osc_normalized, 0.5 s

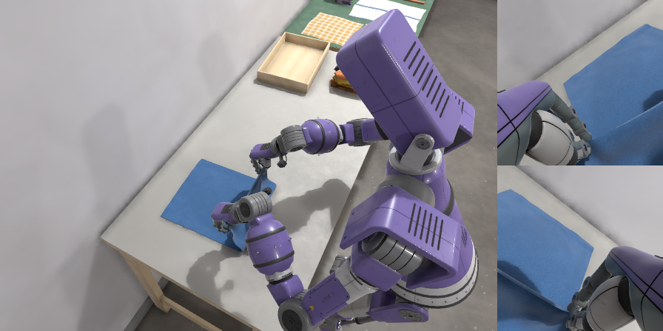R 465 -116 105, -3 0 -100, 100 -1 -3, 0, tips 16 37 125, 22 52 126, 5 50 126, -12 47 122. L 466 128 104, -3 0 -100, -100 1 3, 0, tips 17 -45 122, 23 -58 127, 3 -53 124, -12 -48 122. Base. Camera 167 597 1091, 27 -56 -78, -90 -43 0

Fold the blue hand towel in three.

[0.184, 0.002, -0.180, 0.000, 0.136, -0.001, 1.00, 0.000, 0.000, 0.000, 0.000, 0.000, 0.000, 0.000, 0.000, 0.000, 0.000, 0.000, 0.000, 0.182, -0.001, -0.180, 0.007, 0.133, 0.000, 1.00, 0.000, 0.000, 0.000, 0.000, 0.000, 0.000, 0.000, 0.000, 0.000, 0.000, 0.000, 0.000, 0.000, 0.000, 0.000]
